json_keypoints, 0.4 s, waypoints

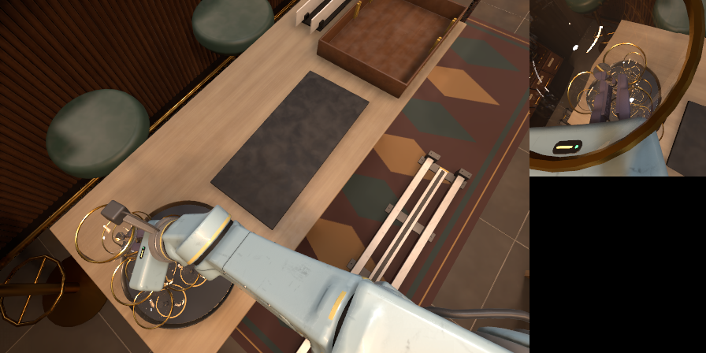R 635 186 274, 72 48 -50, 55 -83 -1, 8. Base. Camera 393 73 731, 28 -25 -93, -76 -65 -5
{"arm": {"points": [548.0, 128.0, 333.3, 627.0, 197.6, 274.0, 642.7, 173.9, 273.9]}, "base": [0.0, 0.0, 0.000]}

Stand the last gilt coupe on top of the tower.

{"arm": {"points": [547.5, 138.0, 320.1, 628.8, 204.1, 260.8, 639.8, 187.4, 260.7]}}
